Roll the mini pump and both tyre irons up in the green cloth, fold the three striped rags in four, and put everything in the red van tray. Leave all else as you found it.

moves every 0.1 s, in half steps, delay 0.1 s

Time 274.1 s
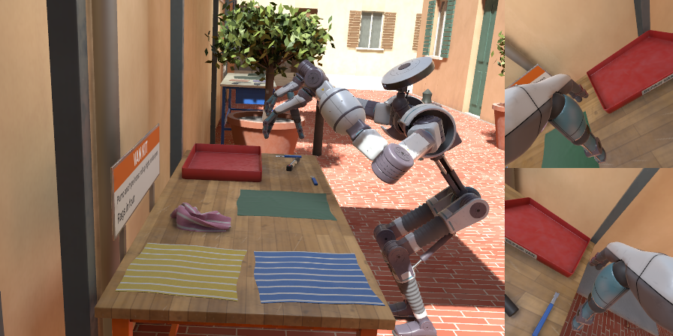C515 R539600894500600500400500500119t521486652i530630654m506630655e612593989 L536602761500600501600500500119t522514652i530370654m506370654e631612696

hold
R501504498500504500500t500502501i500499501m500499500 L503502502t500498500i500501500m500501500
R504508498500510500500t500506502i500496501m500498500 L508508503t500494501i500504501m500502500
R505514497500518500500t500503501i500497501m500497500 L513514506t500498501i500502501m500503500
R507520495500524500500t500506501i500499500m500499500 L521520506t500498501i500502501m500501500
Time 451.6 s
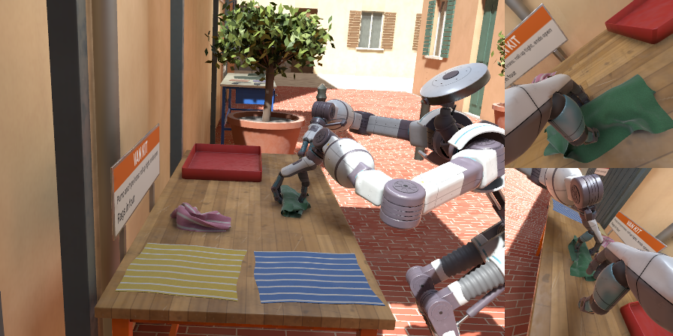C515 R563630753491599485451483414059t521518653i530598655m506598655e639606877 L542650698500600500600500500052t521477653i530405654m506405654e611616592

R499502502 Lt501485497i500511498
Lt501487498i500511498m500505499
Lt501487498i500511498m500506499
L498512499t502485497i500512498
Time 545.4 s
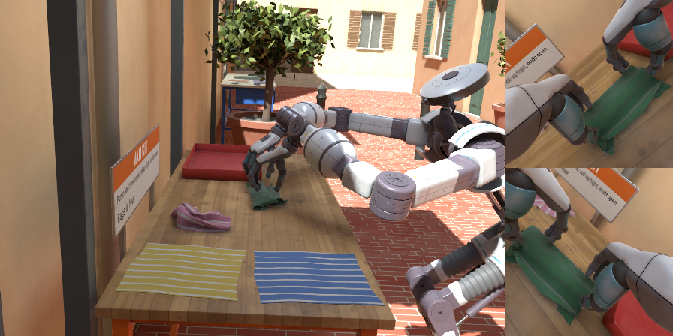C515 R514639741498600500407498464044t521527653i530591654m506592654e605596845 L520639698499600499598501478050t521477653i530407655m506406654e607613597

R513504503499502502500t500499500i500499500 L511498496503530500500
R513502503499502502500t500501500i500499500m500498499 L511500496501530498500
R512500504499504502500 L510502497500528500500
R513500503500504503500t500505499i500498500m500499500 L510500497500528500500e511498486
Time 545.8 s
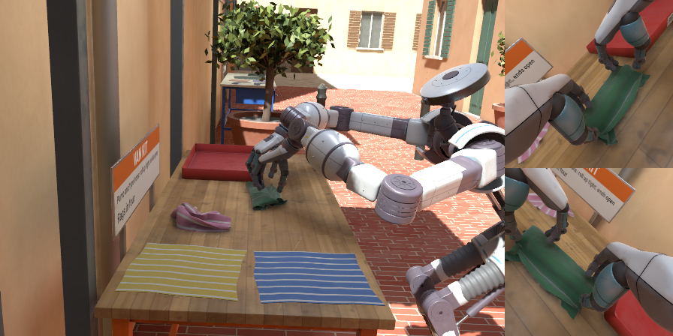C515 R517639741497600499406496466043t521527653i530590654m506590654e607597848 L523639697499600500590501456050t521477653i530407655m506406654e610614593

R513500503500504503500t500501500m500498500 L510498497501530498500e511498486
R513500503t500503500m500499500 L509498495503530500500e511504489
R510500503499504502500t500499500 L511502496502528501500e509506492
R510500503t500501500 L510502497500528500500e505502494
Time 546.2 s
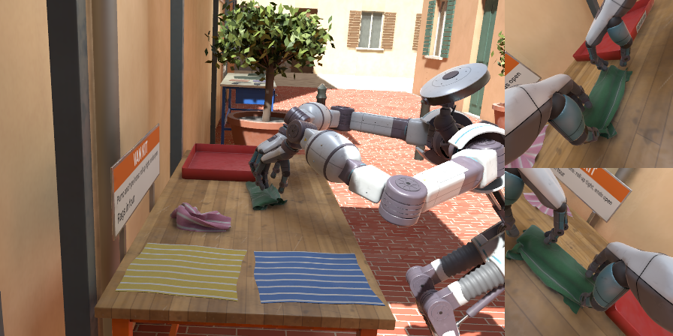C515 R519639742495600499405495469038t522530653i530588654m506589654e608597849 L525639697499600501578502437050t521477653i530407655m506406654e612614591

R510500503499504502500t500505499i500497500m500498500 L510502497500530500500
R510500503t500501500i500498500 L510500497501530498500
R510500503500504503500t500501500i500499500m500499500 L510500497501528498500
R509502502500504503500t500505500i500497500m500498500 L510502497500528500500
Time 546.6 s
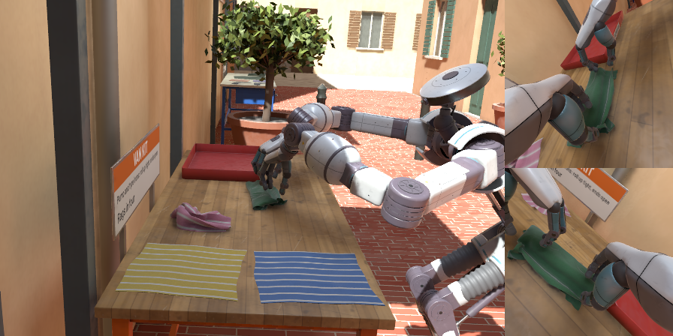C515 R522639743493600498404493472034t522532653i530586654m506587654e609597851 L527639696499600501562502422050t521477653i530407655m506406654e613615590

R509504502499504502500t500500501i500498500 L508506496500528500500
R509508502499504502500t500501500m500499500 L507510498501528498500
R509510502499504502500t500507498i500495499m500497499 L508512499501530498500
R508510503499504502500t499500500i500498500m500498500 L510512497501530498500
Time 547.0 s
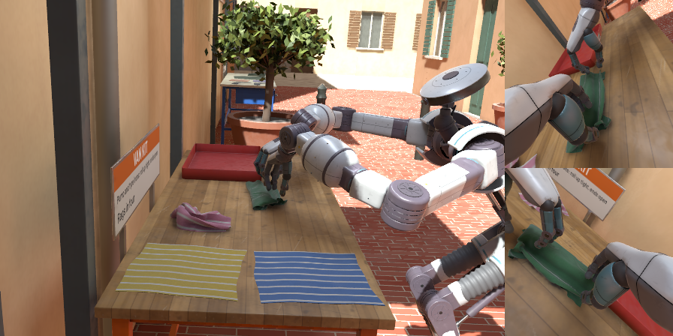C515 R524640743491600498404491475031t522534653i530584654m506586654e610598852 L529640696499600502543503410050t521477653i530407655m506406654e613618591

R508512503500504503500t500500501i500501500m500501500 L510512497500530500500
R506512502502504501500t500503500i500499500m500500501 L507514498500528500500e498508506
R504510501500504500500t500498501i500500501m500498501 L504512498501522498500e495502506
R504508501t500501499i500499500m500499500 L504508498501516498500
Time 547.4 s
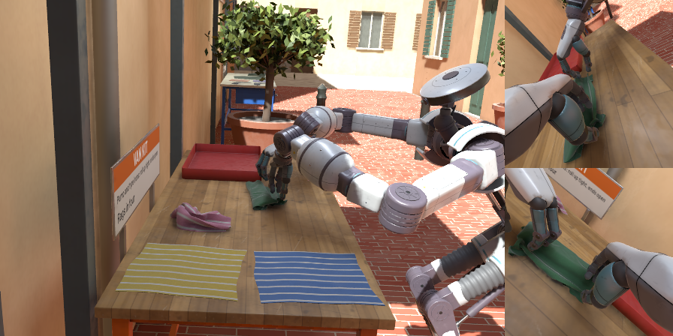C515 R525643744490599498403490478026t521537653i530582654m506585654e611600853 L531643695499600503523504403050t521477653i530407655m506406654e612619592

Rt500497500m500498500
Rt500498500
hold
hold
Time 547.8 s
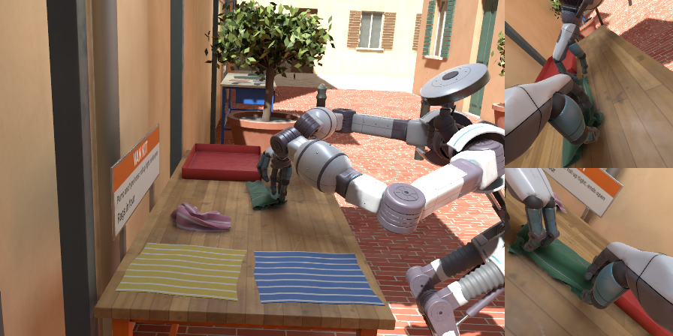C515 R525643744490599498403490478027t521534653i530582654m506582655e611600853 L532644695499600504518504402050t521477653i530407655m506406654e612620593

R500504500 L500504500
R500508500 L500510500
R500514500e502500501 L500516500
R502516501e502500501 L498518499
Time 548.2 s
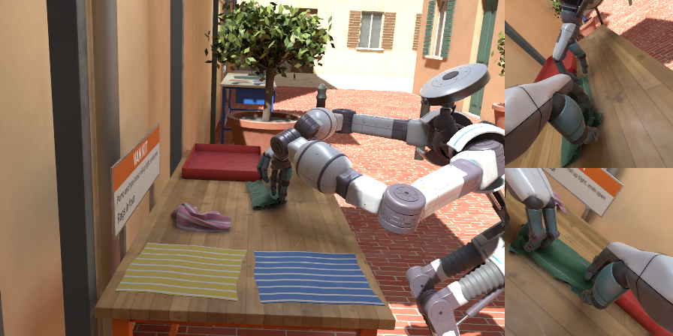C515 R525645744490599498403490478027t521534653i530582654m506582655e611600853 L532646695499600504518504402050t521477653i530407655m506406654e612620593

R502518501 L500520497
R500518500 L501522498
R500514500 L500516500
R500510500 L500512500
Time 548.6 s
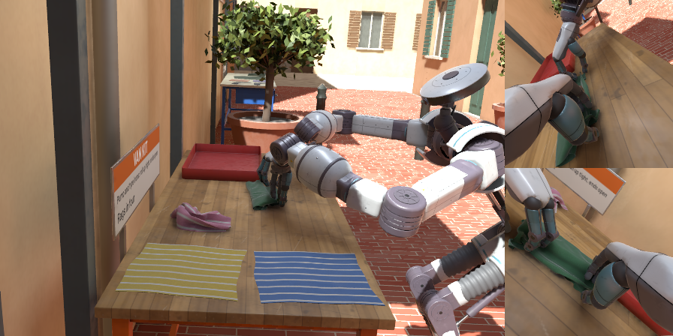C515 R525649744490599498403490478027t521534653i530582654m506582655e611602853 L532650695500600504518504402050t521477653i530407655m506406654e613623592

hold
R500502500
hold
Lt500501500
Rt500501500i500500501m500499500 Lt500499500i500502500m500501500
Ri500501501 Li500501500m501500500
Rt501506499i500498499m500498499 Lt501493500i500504500m500502500
R500502500t500501500i500498500m500499500 L500502497t501487498i500507499m500504499
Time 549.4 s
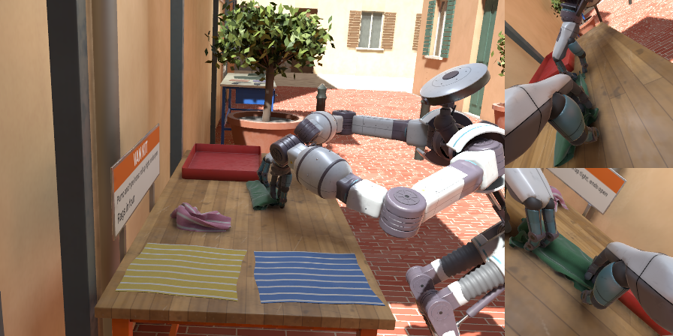C515 R526649744490599498403490478026t521535653i530582655m506581654e611602853 L532650695499600503518503402048t521476653i530408655m506407654e613623592

Rt500499500i500499500 Lt501483497i500510498m500506499
L500502500t499504500i500498500m500501500
Lt499510502m500499501
Lt499507502i500497501m500501501
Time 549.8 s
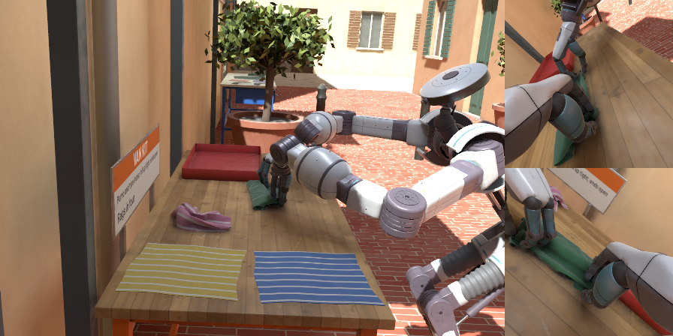C515 R526650744490599498403490478024t521536653i530580655m506580654e611602853 L532650695500600504518504402035t522467652i530413654m506411654e613623592

Rt500504499i500497499m500499499 Lt500500501i500502500m500500501
Rt500500501i500499500m500499500 Lt501493499i500505499m500502499
Rt500501500 Lt500501500i500501500m500502500
Rt501506499i500496500m500498500 Lt500502500
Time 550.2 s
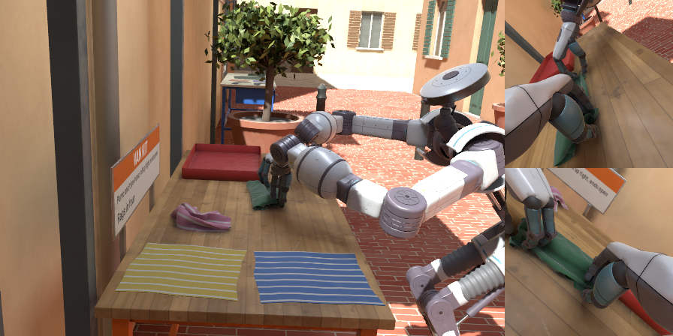C515 R526650744490599498403490478022t521536653i530579654m506580654e611602853 L532650694499600503518504402035t522468653i530415654m506412654e613623592

Rt500501500i500499500m499500500 L500502500
Rt500504499i500498499m500499499 Lt500499500i500502500m500502500
R500500500t499498501i500501500m500499500 L500502497t500499500i500501500m500501500
Rt500501500i500499500 Lt500494499i500503499m500502499
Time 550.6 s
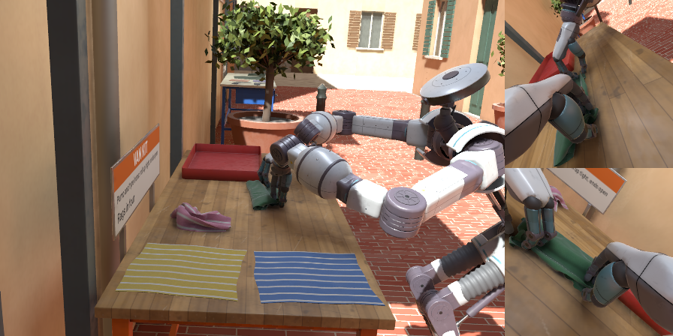C515 R526650744490599498403490478017t522540652i530577654m506578654e611602853 L532650695499600504518504402035t521469653i530415654m506414655e613623592

Rt500505499i500496500m500498500 Lt501488498i500507499m500504499
Rt501511497i500493498m500497499 Lt501487497i500508498m500505498
Rt500498501i500502501m500500501 Li500506499m500505499
Ri500503501m500501501 L501500498t500496499
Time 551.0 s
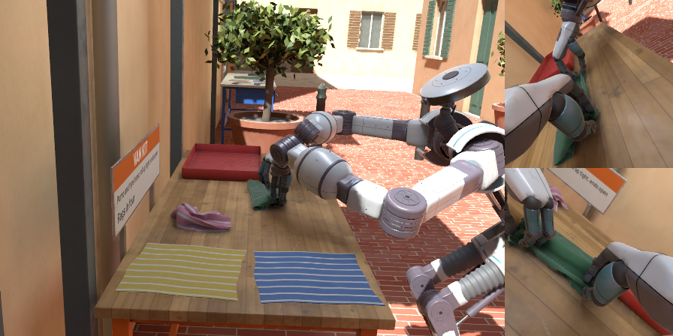C515 R526650744490599498403490478007t522546651i530572653m506576654e611602853 L532651694500600504518504402017t522457650i530422653m506418653e613623592

Rt500497501i500501501m500500501 Lt500495499i500504500m500504500
Rt500500501i500499500m500498500
R500502500t500503499 L500500497t500495499i500504499m500504499
Rt500508498i500496499m500497499 Lt500496499i500504499
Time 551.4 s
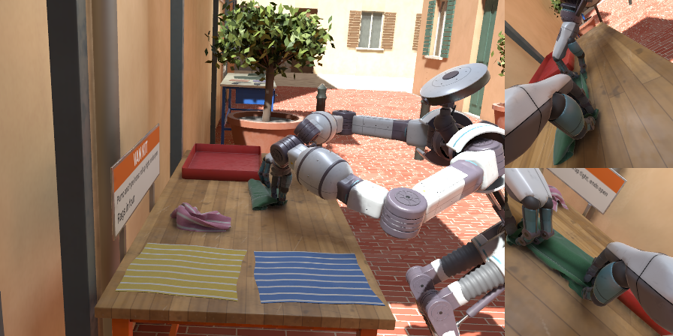C515 R526650744490599498403490478013t522542653i530575654m506576655e611602853 L532650694499600504518504402007t523452649i530426652m506422653e613623592

Rt501511497i500493498m500496498 Lt500497500m500503500
Rt500507499i500495499m500497499 Lt500499500i500501500
Rt500501500i500499500m500499500 Lt500501501
Rt500498501 Lt500503502i500499501m500500501
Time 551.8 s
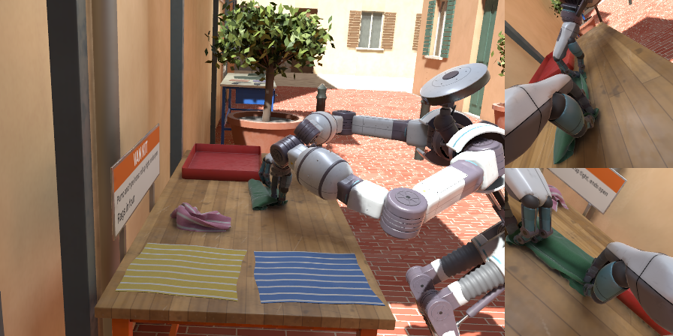C515 R526650744490599498403490478001t522549652i530570653m506572654e611602853 L532651694499600504518504402004t522451651i530428652m506425653e613623592

Lt499505503i500497502
Rt500497501i500501501 Lt499505502
hold
Rt499493501i500504501m500502501 Lt500503501
hold
Rt500498500i500501500m500500501 L500502500t500502501
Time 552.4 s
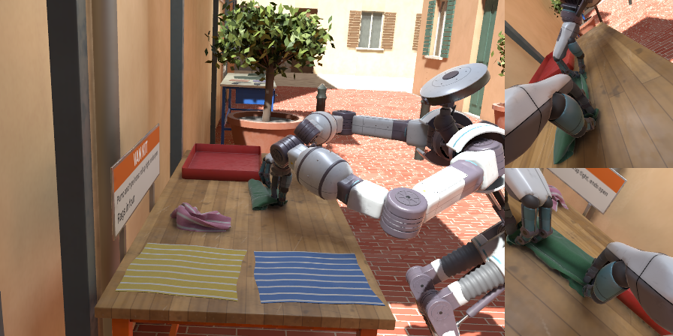C515 R526650744490599498403490478008t521544653i530573655m506573654e611602853 L532650694499600504518504402010t522455652i530426654m506425654e613623592

Rm500499500 Lt500503501i500499501m500500501
Rt500501500 L500502500t500502501i500501501m500502501
R500500500t500504499i500497499m500499499 Lt500497500i500501500m500501500
Rt500500501i500499500m500498500 Lt501490498i500506498m500503499
Rt501500500m500499500 Lt501489497i500506498m500503499
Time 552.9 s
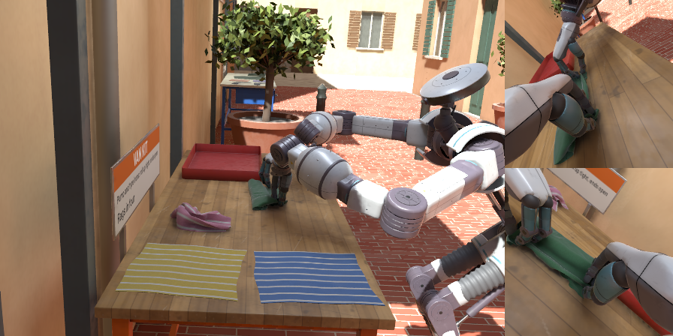C515 R526650744490599498403490478007t521545652i530572654m506572654e611602853 L532650694499600504518504402008t522455653i530427654m506426654e613623592

Rt501506498i500496499m500498499 Lt500495498i500503499m500502499
Rt500501500i500499500m500499500 Lt500501500i499500500
Rt500504499i500498499 Lt500497499i500502499
Rt499496502i500501501 Lt501492497i500506498m500503499
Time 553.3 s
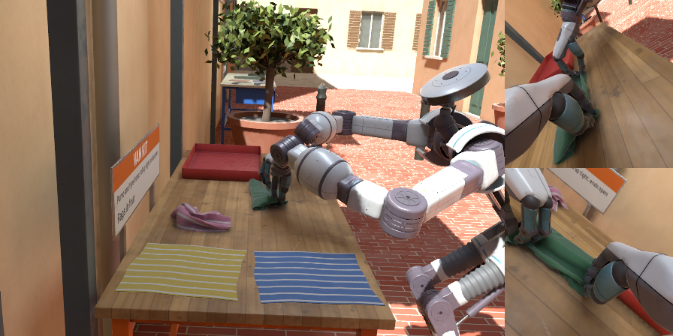C515 R526650744490599498403490478003t522547652i530570654m506571654e611602853 L532651694499600504518504402000t522449651i530430653m506428653e613623592

Rt499498501i500501501 Lt501490497
Rt500504499i500497499m500498499 Lt501491497
Rt501513496i500492497m500495498
Rt500500501i500500501m500499500 Lt501493498
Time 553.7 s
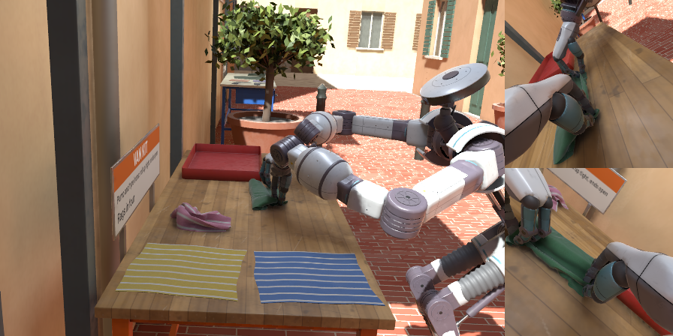C515 R526650744490599498403490478000t522549652i530568653m506568653e611602853 L532651694499600504518504402000t522448651i530429653m506430653e613623592

Rt500496501i500503501m500499501 Lt501491497i499507498
Rm500497502 Li499508498m500502500
Lt501490497
Rm500495500
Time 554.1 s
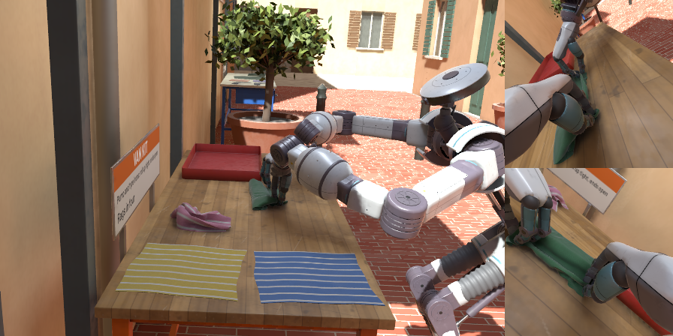C515 R526650744490599498403490478002t521546653i530571654m506565655e611602853 L532651694499600504518504402000t522448651i529430654m506431653e613623592

Rt500503500i500498500m500499499 Lt501489496i500509497m500502499
Rt501509497i500494498m500498498 Lm500503499
Rt501515495i500490496m500496497
Rt501514495i500491497
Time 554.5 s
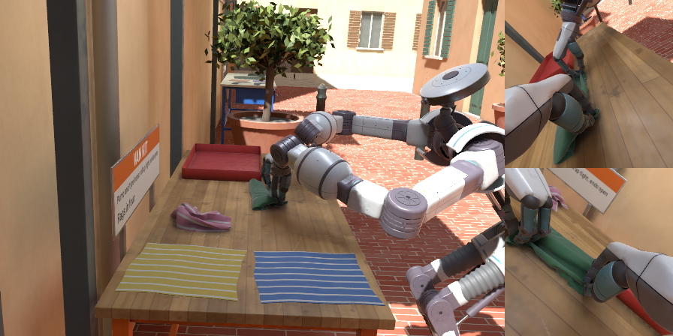C515 R526650744490599498403490478000t522550652i530568654m506562653e611602853 L532651694499600504518504402000t521447651i530429654m506432653e613623592

hold
hold
hold
R500498500 L500500500
R500496500 L500496500
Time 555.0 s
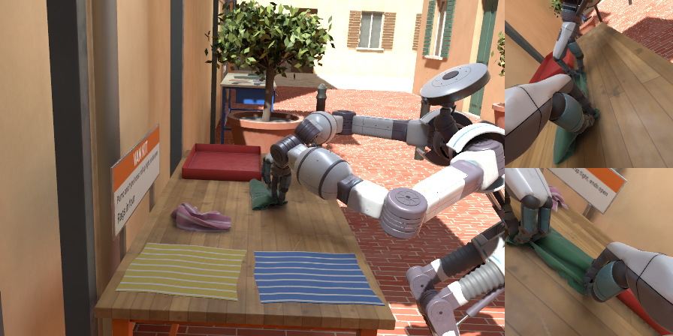C515 R526650744490599498403490478000t521551652i530568654m506561652e611602853 L532651694499600504518504402000t521447651i530429654m506432653e613623592

R500490500 L500492500
R500486500 L500488500t502489496
R500482500 L500484500
R498480499 L497480500
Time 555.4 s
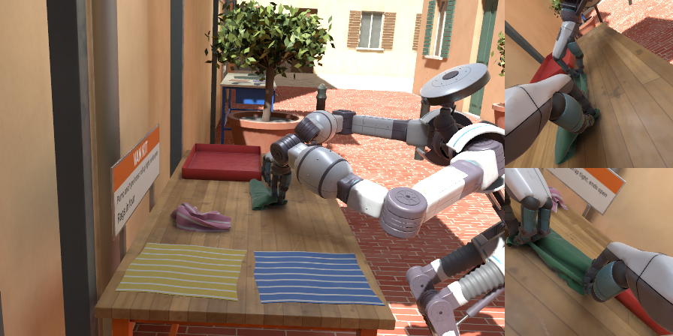C515 R526647744490599498403490478000t521551652i530568654m506561652e611601853 L532649694499600504518504402000t521447651i530429654m506432653e613622592

R497478500 L497478500
R494476501e497482495 L497476500
R487470500501498498500 L493470499
R483466499501498496500 L487464497
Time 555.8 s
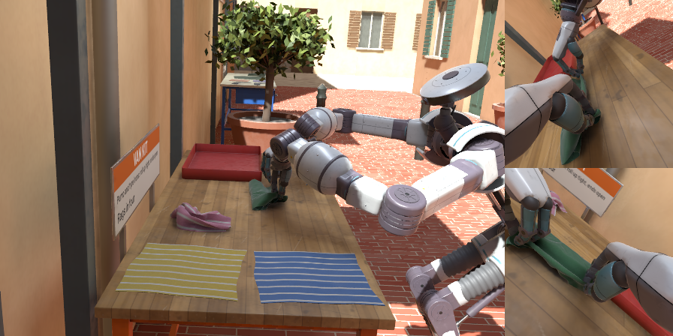C515 R525642744490599498403490478000t521551652i530568654m506561652e610598852 L531643694499600504518504402000t521447651i530429654m506433653e611620593

R477464500501498496500 L481462498
R470462499501498496500 L480460500
R470462499501498496500 L477462500e483474515
R470466499 L477464497
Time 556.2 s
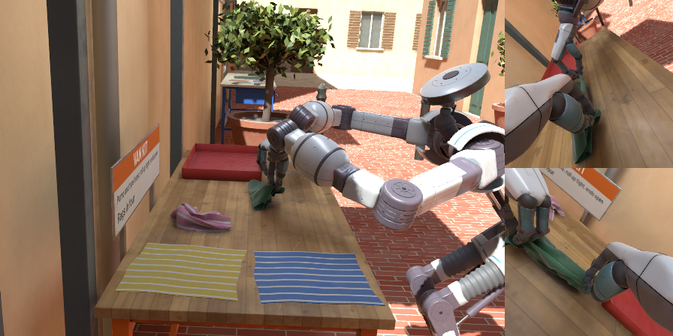C515 R519634744494600499403494476000t521551652i530568654m506561652e608594849 L527635694500600504518504402000t521447651i530429654m506433653e608615596

R470468499501498498500 L475466496
R470470496e490478484 L474470497
R468472498 L472472496
R466474498 L471474495499500502500
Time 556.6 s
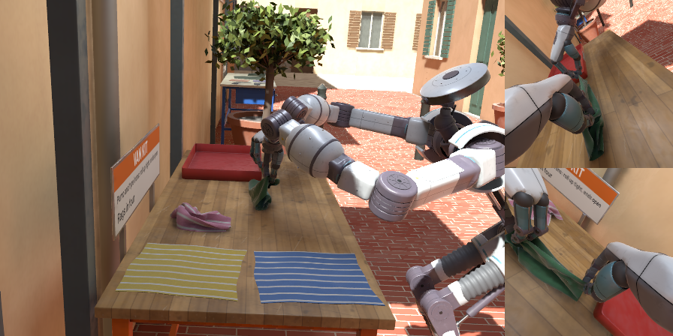C515 R513627744495600499403495475000t521551652i530568654m506561652e605590845 L521628693500600504518504402000t521447651i530429654m506433653e605612600

R464474497500500500500 L468472495
R467478497 L467476494
R472484496500500500500 L472482496
R480488497 L481488498
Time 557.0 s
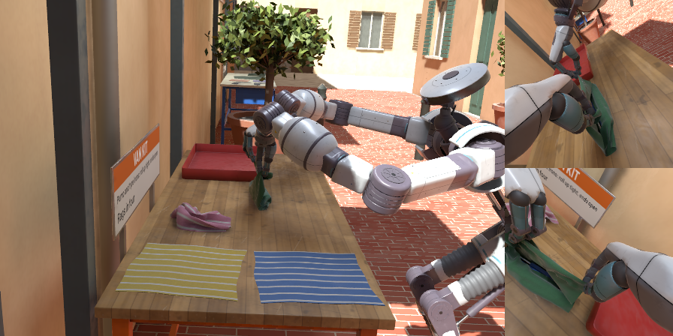C515 R506622743496600499403496475000t521551652i530568654m506561652e602589840 L515622692499600504518504402000t521447651i530429654m506433653e601608605

R490494500 L490494497
R497498500
hold
hold
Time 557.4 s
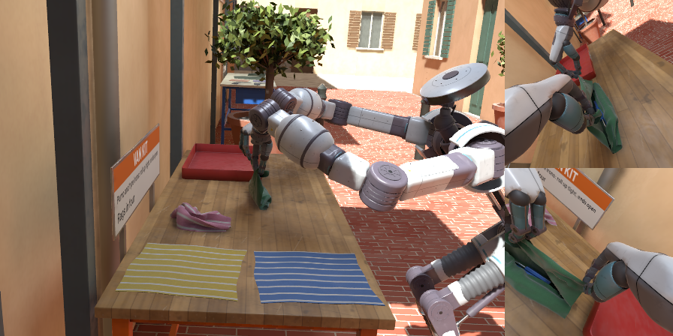C515 R503621743496600499403496475000t521551652i530568654m506561652e601588839 L513621691499600503518503402000t521447651i530429654m506433653e600608605

L500500500
hold
hold
hold
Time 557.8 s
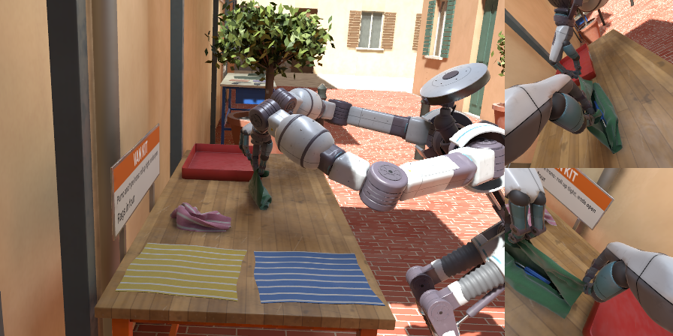C515 R503621743496600499403496475000t521551652i530568654m506561652e601588839 L513621691499600503518503402000t521447651i530429654m506433653e600608605

R500496500501500498500 L502498501
R502490501 L502496501
R503484502 L503494500
R503480502 L504494498
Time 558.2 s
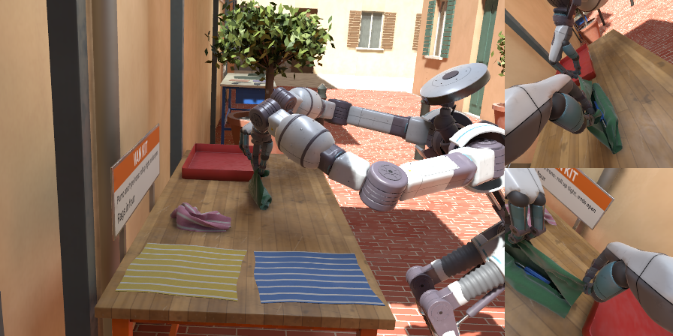C515 R504620743497600500403497475000t521551652i530568654m506561652e601588839 L513621691499600503518503402000t521447651i530429654m506433653e600608605

R503478502 L504492498
R503478502e505484504 L504492498
R503478502 L503494500e500488497
R503478502 L504494501e501488496
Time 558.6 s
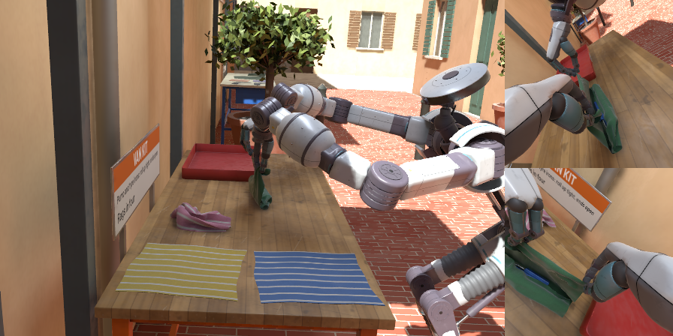C515 R504615744496600500403496475000t521551652i530568654m506561652e602585839 L514619691499600503518503402000t521447651i530429654m506433653e601606605

R503482502 L504494498e502498497
R503488502 L502496497
hold
L500500500
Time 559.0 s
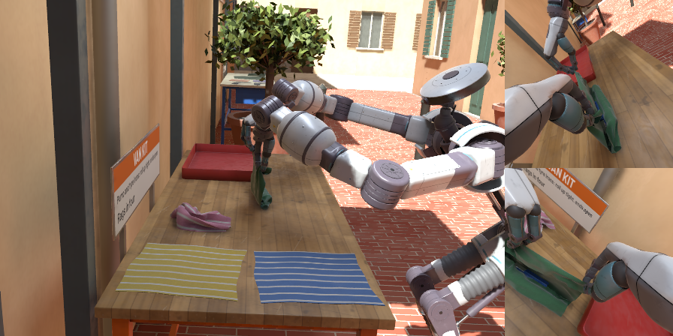C515 R505612744496600500403496475000t521551652i530568654m506561652e602583839 L514618691499600503518504402000t521447651i530429654m506432653e601606604

hold
hold
hold
hold
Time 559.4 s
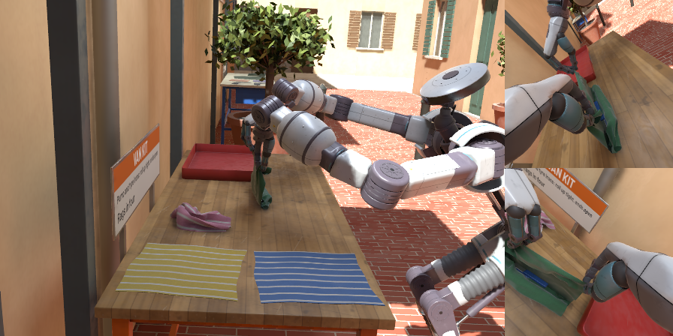C515 R505612744496600500403497475000t521551652i530568654m506561652e602583839 L514618691499600503518503402000t521447651i530429654m506432653e601606604

hold
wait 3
R509500502 L506500502
R518500504 L515502504
R529502505 L522504505
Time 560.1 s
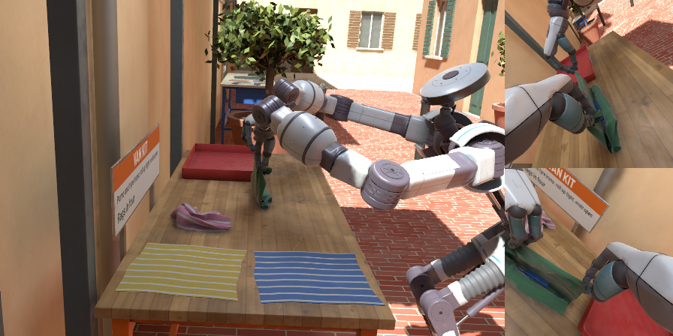C515 R507612744496600500403496475000t521551652i530568654m506561652e603583840 L516619692499600503518503402000t521447651i530429654m506432653e602606604

R536504506 L528506504
R539506505 L531508506
R539508505 L529508508
R538510507 L528510507
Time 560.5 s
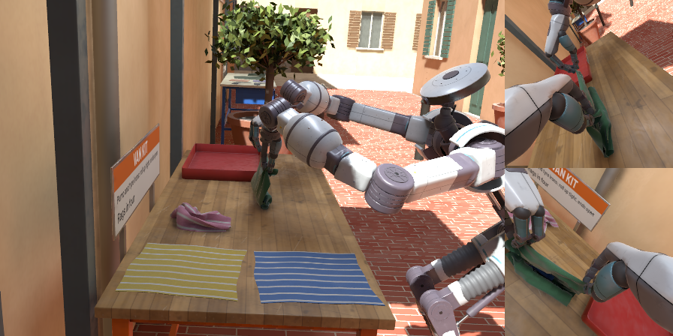C515 R515613745496600500403496475000t521551652i530568654m506561652e606585846 L522620693499600503518503402000t521447651i530429654m506432653e604609600

R538512507e517500524 L528512504e515506481
R536512506 L528516504e515506481
R538514504 L528516504e512508484
R536518506m501498499 L526520505e511510486
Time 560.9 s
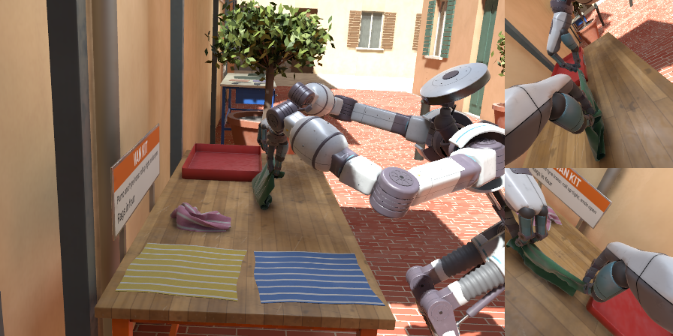C515 R523616746496600500403496475000t521551652i530568654m506561652e610585850 L528623694499600503518503402000t521447651i530429654m506432653e607610596

R535520507 L523522506
R533522506 L522522505
R531524506 L522522502
R528528504 L520524503
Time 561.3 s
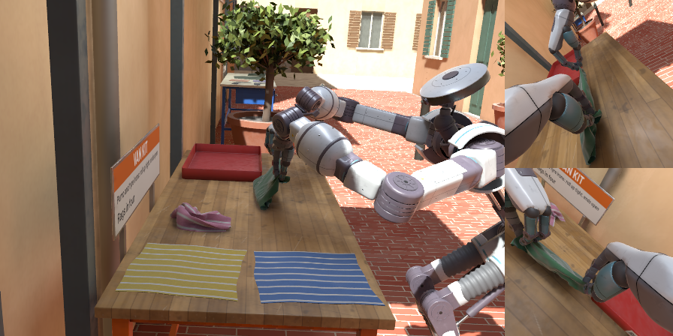C515 R531621748496600500403496475000t521551652i530568654m506561652e613588855 L533628695499600503518503402000t521447651i530429654m506432653e610613593

R523532503 L518526504
R520534503e512510514 L516526502
R518538504e512510514 L516528502
R513538503 L512530501
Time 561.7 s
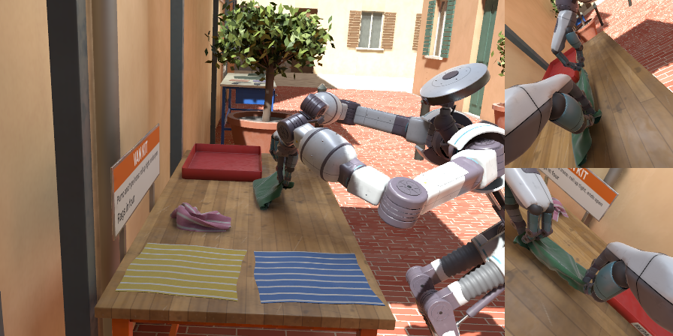C515 R535628749496600500403496475000t521551652i530568654m506561652e615591858 L537634696499600503518503402000t521447651i530429654m506432653e612616591

R506540502 L507530501
R500538500 L503530500
R497538500 L500530500
R499538502 L497530500
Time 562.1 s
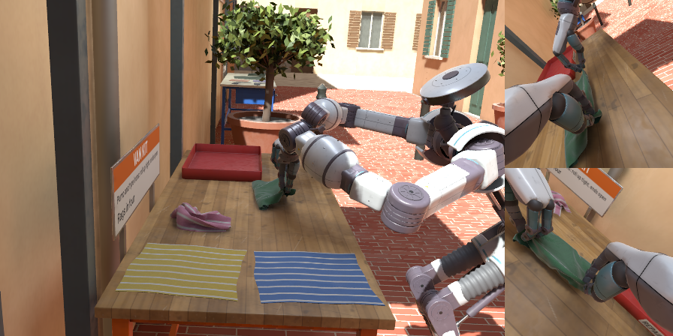C515 R536637749496600500403497475000t521551652i530568654m506561652e616595858 L538641696499600503518503402000t521447651i530429654m506432653e614619590

R499540502e503514505 L497530500
R497542500 L496532499e504508498
R496540499 L491530498e503506500
R496532499 L491524498
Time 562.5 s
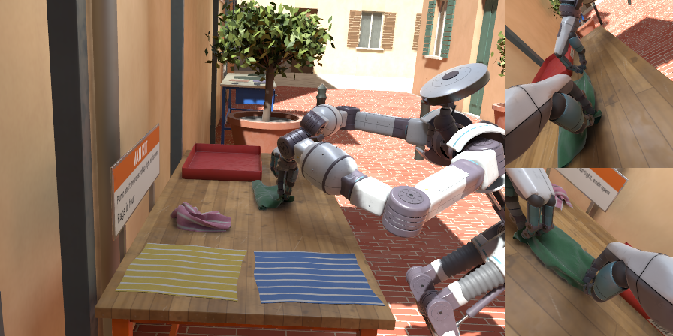C515 R535646749496600500403497475000t521551652i530568654m506561652e616598858 L537647696499600503518503402000t521447651i530429654m506432653e614621590

R497524500 L493518499
R499512502 L497508500
L500502500
hold
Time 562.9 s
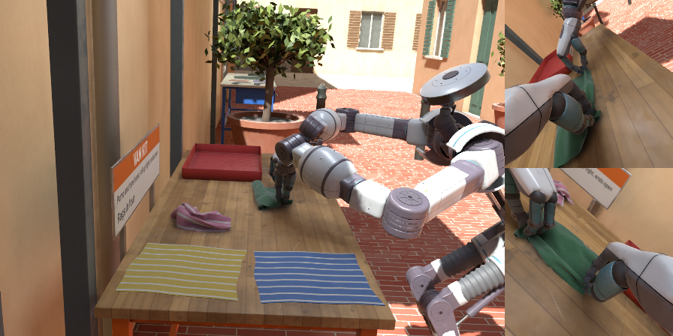C515 R535649749496600500403497475000t521551652i530568654m506561652e616600858 L536650696499600503518503402000t521447651i530429654m506432653e614623591

hold
hold
L501504498
R504502501t501508497i499493497m500501500 L501506496t501494498i500507498m501500500
R506502502t500498500i499500499m499508501 L501506493t500505501i500500499m500495501
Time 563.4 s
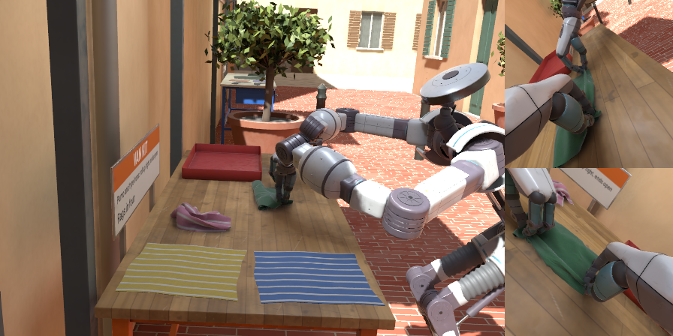C515 R535649749496600500403496475000t521551652i530568654m506561652e616600859 L536650695499600503518503402000t521447651i530429654m506432653e615623590

R506502502t500495501i500501500m499509502 L501504488t500508502i500499500m500496501
R507502501t500491502i500505501m500509502 L502504484t500513502i500495501m499493502
R507500501t500494502i500504501m500505501 L503502480t500507501i500496501m500497501
R504498501t500494500i500505500m500506500 L505504478t500510501i500494501m500496501
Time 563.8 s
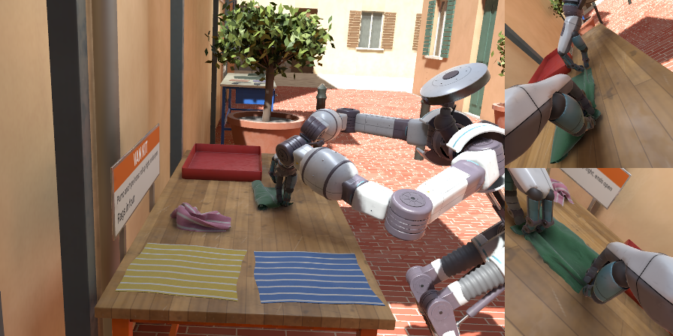C515 R537649749496600500403496475008t521544653i530573655m506571654e617600859 L536650692499600503518504402011t521456653i530425655m506425655e616623588

R503498500t500499500i500501500m500502500 L505504478t500506501i500497500m500499500
R503498500t500497500i500503500m500504500 L502502481t500509501i500495500m500496500
R500496500i500501500m500502500 L500496487t500506501i500498500m500498500
R500488500t500495500i500505500m500505500 L498470493t500509500i500495499m500496499
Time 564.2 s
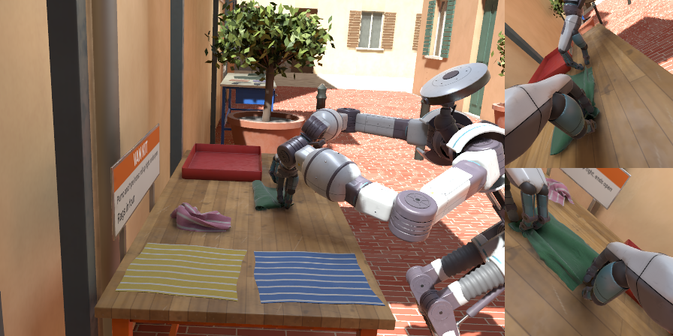C515 R537649750496600500403496475014t521541653i530575655m506576654e617600860 L537650688499600503518504402022t521464654i530420655m506422655e618623586

R500482500t500499500i500501500m500501500 L494442498500496500500t500503500i500500499m500499500e492472501
R500476500t500496500i500504500m500503500 L492446501500486500500t500502500i500498500m500496500e493468499
R500474500t500499500i500501500m500501500 L489470504498476499500
R500476500t500495500i500505500m500504500 L488486506498470499500t500503500i500495501m500494500
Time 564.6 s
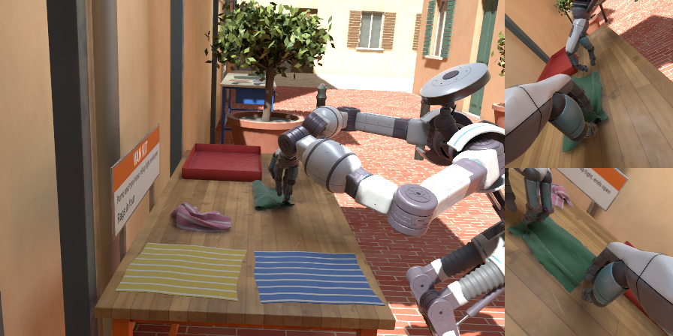C515 R537644750496600500403496475021t521537653i530579655m506579654e617598860 L535640688499600503528503404029t521468654i530418654m506418655e617618586

R498482499t501499500i500501500m500501500 L486488504500470500500t500499500i500499500m500499500
R496484499500498500500t501496500i500504500m500504500 L485488506500470500500t500503500i500497500m500497500
R492486497498496499500t500499500i500501500m500501500 L484490508500470500500t501500500i500499500m500499500
R484486495500496497500t500496500i500504500m500504500 L483492512499470502500t500504500i500496500m500496500
